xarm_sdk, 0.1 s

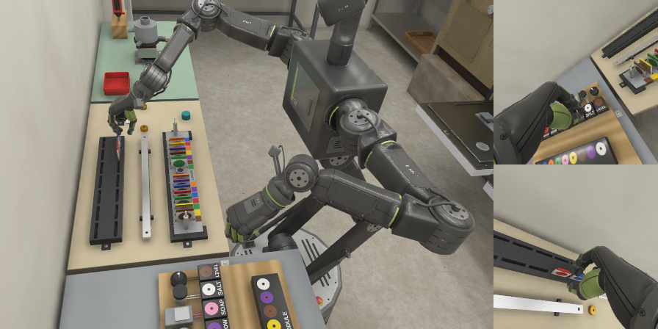R 613 -181 120, -1 1 -100, 94 -34 -1, 17, tips 15 31 124, 23 63 126, 7 63 125, -10 40 66, -21 39 59. L 382 364 206, 1 0 -100, -100 0 -1, 0, tips 15 -42 124, 24 -50 125, 6 -50 125, -10 -42 60, -22 -40 55. Base. Camera 594 897 947, -27 -69 -67, -96 28 9
right.set_servo_cartesian([613.4, -180.6, 119.6, -179.5, -0.3, 69.8])
right.set_gripper_position(151)
right.move_thumb(15.1, 30.9, 124.4)
right.move_index(23.4, 63.1, 125.5)
right.move_middle(6.5, 63.0, 125.4)
right.move_ring(-9.6, 40.0, 65.8)
right.move_little(-21.4, 39.4, 59.4)
left.set_servo_cartesian([382.4, 363.6, 206.0, -179.6, -0.2, -90.1])
left.set_gripper_position(0)
left.move_thumb(14.9, -41.9, 124.1)
left.move_index(24.2, -50.0, 125.3)
left.move_middle(5.8, -49.9, 125.0)
left.move_ring(-9.8, -41.5, 60.4)
left.move_little(-21.6, -40.3, 54.7)
base.move(0.0, 0.0, 0.0)

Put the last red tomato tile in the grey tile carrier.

right.set_servo_cartesian([637.6, -181.8, 95.5, -180.0, -0.4, 81.8])
right.set_gripper_position(152)
right.move_thumb(15.1, 30.8, 124.4)
right.move_index(23.3, 63.3, 125.6)
right.move_middle(6.5, 63.1, 125.4)
right.move_ring(-9.6, 40.0, 65.5)
right.move_little(-21.0, 39.5, 59.0)
left.set_servo_cartesian([382.3, 363.6, 205.9, -179.6, -0.1, -90.1])
left.move_thumb(14.9, -43.7, 122.8)
left.move_index(23.2, -49.0, 125.2)
left.move_middle(5.6, -48.8, 124.5)
left.move_ring(-9.8, -41.6, 60.4)
left.move_little(-21.3, -40.3, 54.8)
